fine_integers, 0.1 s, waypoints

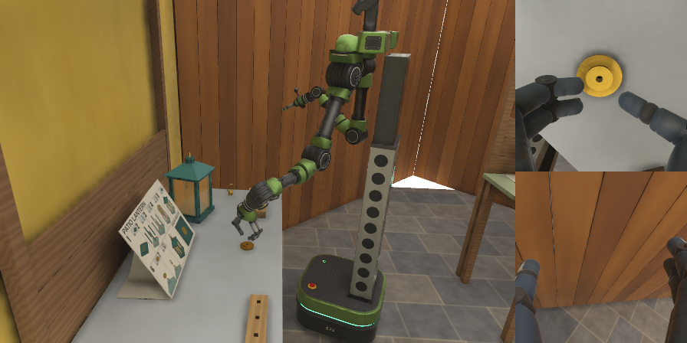R 519 -379 398, 69 -62 -37, -52 -79 33, 126, tips 0 -75 146, 12 74 147, -12 74 147. L 320 673 48, 0 1 -100, 99 -17 0, 32, tips 0 25 130, 12 -24 130, -12 -24 131. Base. Camera -256 1855 875, 38 -85 -37, -91 -42 2
51938,-37935,39795,21737,-3964,12737,12610,0,-7488,14558,1151,7368,14672,-1152,7367,14672,32028,67336,4755,-23981,-20245,-63,3172,0,2499,12972,1152,-2351,13031,-1152,-2414,13073,0,0,0

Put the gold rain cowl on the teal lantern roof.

51959,-38040,39755,21755,-4007,12768,12610,0,-7483,14560,1151,7361,14675,-1151,7361,14675,31912,67144,4302,-23968,-20264,-42,3122,0,2493,12978,1152,-2349,13049,-1151,-2288,13019,-6,32,2
